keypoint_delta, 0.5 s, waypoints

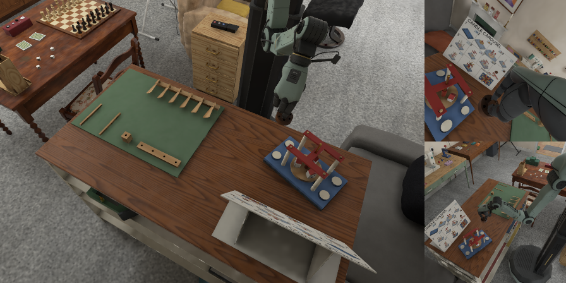R 267 702 611, 0 100 1, -46 1 -89, 3, tips 19 40 148, 21 70 150, 8 54 76, -13 51 68. Base. Camera 1851, 2 82 57, 100 -2 0

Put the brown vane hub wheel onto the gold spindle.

R595498432498500494502499502t501507498i501492498m500500500r500501500 B500500500
